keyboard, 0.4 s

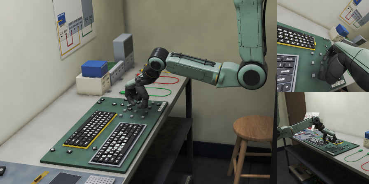R -53 734 1582, -1 100 -1, -64 0 77, 10, tips 22 35 129, 23 77 131, 8 52 89, -14 48 80. Camera 782, -3 39 92, 100 7 0

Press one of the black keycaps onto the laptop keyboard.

> d57 f7 w53 e30 x1
